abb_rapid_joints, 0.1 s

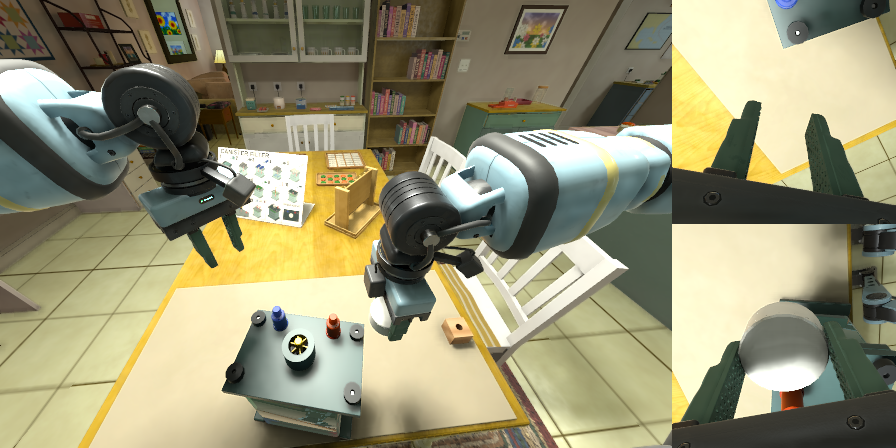R joints 134 34 -105 125 -76 78 -6, 365 -112 266, 0 0 -100, -100 -6 0, 59. L joints 125 37 -82 107 -74 101 -62, 441 148 361, 0 -1 -100, -71 71 0, 35. Torso joints 451. Base. Camera 173 -8 617, 78 -7 -62, -9 -100 0
T_ROB_R: MoveAbsJ [133.6,33.6,-104.8,125.3,-76.1,78.0,-5.6], vmax, fine, tool0;
T_ROB_R: g_MoveTo 58.9;
T_ROB_L: MoveAbsJ [125.1,36.6,-82.4,107.0,-74.4,101.3,-62.4], vmax, fine, tool0;
T_ROB_L: g_MoveTo 35.3;
Set_torso [450.6];
Set_base [0.0,0.0,0.0];

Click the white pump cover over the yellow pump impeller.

T_ROB_R: MoveAbsJ [135.0,23.6,-99.5,120.1,-70.9,79.8,-6.2], vmax, fine, tool0;
T_ROB_R: g_MoveTo 48.9;
T_ROB_L: MoveAbsJ [124.0,42.2,-82.4,104.4,-76.6,103.3,-70.8], vmax, fine, tool0;
Set_torso [451.6];
Set_base [-0.1,-0.1,0.0];
